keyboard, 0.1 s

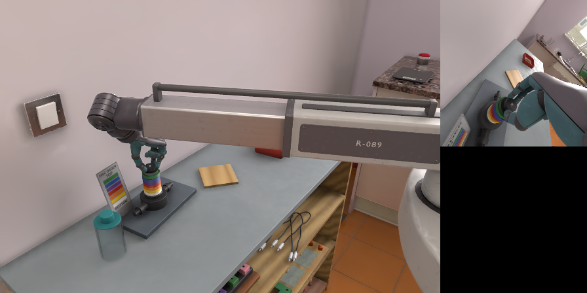R -199 530 852, 0 100 0, 68 0 74, 22, tips 15 29 122, 24 66 123, 6 65 122, -8 28 65, -17 31 57. Base. Camera 1535, 0 48 87, 100 1 0

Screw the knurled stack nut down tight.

> x15 thumb -1 -4 2 index 1 3 1 middle 0 3 2 little 0 0 -1
